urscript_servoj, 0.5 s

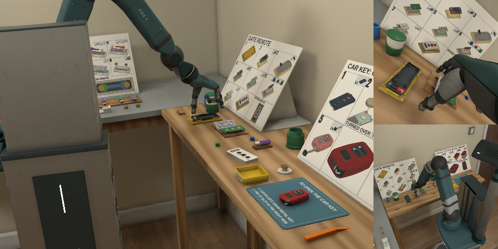R joints 75 18 129 -7 12, 207 -469 69, 13 -3 -99, 10 -99 4, 60, tips 15 -4 125, 15 98 125, 7 43 74. Torso joints 549. Base. Camera -1242 -205 514, 94 -12 -32, -15 -99 -7
servoj([1.3115, 0.3094, 2.2522, -0.1167, 0.2031])
rq_move(96)
set_thumb([0.015, -0.004, 0.125])
set_index([0.015, 0.098, 0.125])
set_middle([0.007, 0.043, 0.074])
set_torso([0.549])
set_base([0.000, 0.000, 0.0000])

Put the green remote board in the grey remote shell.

servoj([1.4836, 0.3982, 2.0905, -0.0125, -0.0323])
set_base([0.000, 0.000, 0.0001])
